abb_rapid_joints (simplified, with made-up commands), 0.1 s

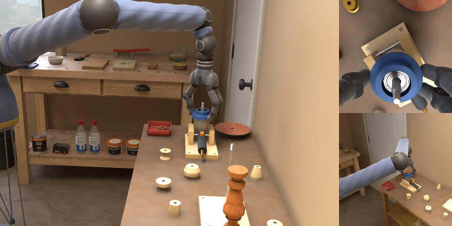R joints 10 112 -18 89 -83 21 172, 488 -891 997, 0 0 -100, 5 -100 0, 67, tips 0 -46 177, 15 45 178, -15 44 178. Torso joints 578. Base. Camera -795 -1696 1504, 76 57 -32, 61 -79 4
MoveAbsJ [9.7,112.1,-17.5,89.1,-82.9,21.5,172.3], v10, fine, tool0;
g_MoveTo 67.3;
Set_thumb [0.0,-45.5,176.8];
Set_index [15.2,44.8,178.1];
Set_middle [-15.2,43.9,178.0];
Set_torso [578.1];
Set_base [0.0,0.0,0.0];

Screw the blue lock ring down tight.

MoveAbsJ [9.1,113.5,-18.9,89.8,-80.4,22.6,172.2], v60, fine, tool0;
g_MoveTo 69.7;
Set_thumb [0.0,-47.5,176.8];
Set_index [15.2,46.8,178.1];
Set_middle [-15.2,45.9,178.0];
